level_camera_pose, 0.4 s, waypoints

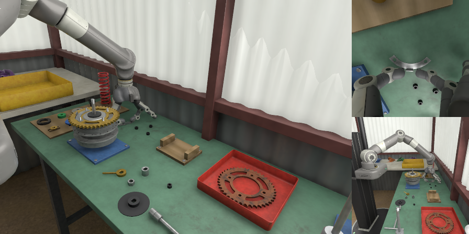R -199 489 938, 0 100 0, 84 0 55, 23, tips 0 -25 158, 30 125 157, 0 22 161, -30 125 157. Base. Camera 1243, 2 44 90, 100 -5 0
R450622484500600500584500555023t500500500i500500500m500500500r500500500 B500500500

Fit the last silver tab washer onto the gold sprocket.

R450622484500600500584500555011t500506500m500493499
